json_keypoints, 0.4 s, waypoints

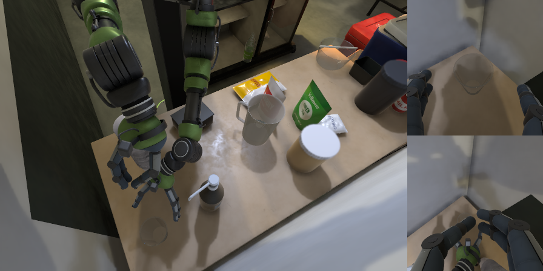R 719 249 1222, 64 -12 -76, 7 -98 21, 2, tips 0 -8 145, 12 11 147, -12 11 147. L 724 246 918, 76 5 -64, 4 -100 -3, 126, tips 0 75 145, 12 -74 147, -12 -74 147. Camera 810 429 1662, -47 -13 -87, -29 96 1
{"right": {"points": [642.6, 263.0, 1313.1, 718.6, 259.8, 1219.7, 720.1, 238.6, 1224.2], "thumb": [0.0, -7.7, 145.4], "index": [11.5, 11.2, 146.7], "middle": [-11.5, 11.2, 146.7]}, "left": {"points": [632.1, 239.4, 995.3, 726.9, 172.8, 915.8, 720.8, 318.7, 920.5], "thumb": [0.0, 75.2, 145.4], "index": [11.5, -74.1, 146.5], "middle": [-11.5, -74.1, 146.5]}}

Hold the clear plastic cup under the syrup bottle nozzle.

{"right": {"points": [641.1, 266.9, 1314.9, 717.7, 262.3, 1222.1, 718.8, 242.8, 1226.1], "thumb": [0.0, -2.6, 144.4], "index": [11.5, 6.5, 145.7], "middle": [-11.5, 6.5, 145.7]}, "left": {"points": [633.1, 241.1, 988.5, 729.6, 174.6, 911.1, 719.5, 320.3, 911.1]}}
